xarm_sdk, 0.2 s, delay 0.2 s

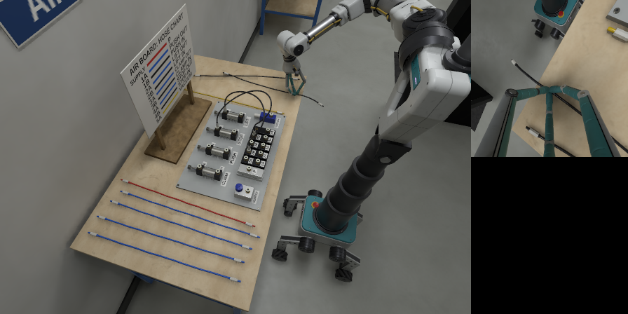R 359 -419 864, -30 0 -95, 95 0 -30, 1, tips 0 -6 200, 5 3 201, -7 4 200. Base. Camera 331 692 1841, 17 -53 -83, -95 -30 -1
arm.set_servo_cartesian([358.9, -418.6, 864.2, -162.6, 0.1, 90.3])
arm.set_gripper_position(4)
arm.move_thumb(0.0, -6.4, 199.7)
arm.move_index(4.9, 2.6, 200.7)
arm.move_middle(-7.3, 3.9, 200.4)
base.move(0.0, 0.0, 0.0)

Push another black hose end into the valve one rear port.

arm.set_servo_cartesian([331.9, -418.9, 862.0, -162.0, -0.1, 90.3])
arm.set_gripper_position(0)
arm.move_thumb(0.0, -7.4, 198.7)
arm.move_index(5.0, 2.7, 198.7)
arm.move_middle(-6.3, 2.9, 198.4)
base.move(-0.2, 0.0, 0.0)
